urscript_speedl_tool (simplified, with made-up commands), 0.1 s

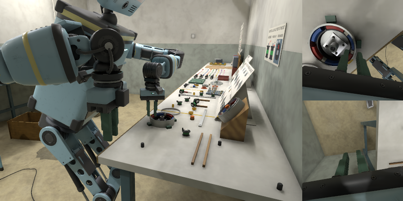R -98 217 453, -1 100 1, 28 -1 96, 21. L 5 332 915, -1 100 0, -99 -1 -15, 21. Base. Camera 385, 0 28 96, 100 0 0

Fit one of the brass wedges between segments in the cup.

right: speedl(in_tool([0.000, 0.000, 0.000, 0.00, 0.00, 0.00]), a=5)
right: rq_move(207)
left: speedl(in_tool([-0.082, -0.061, -0.087, 0.00, 0.01, -0.26]), a=5)
left: rq_move(207)
set_base([0.000, 0.000, 0.00])
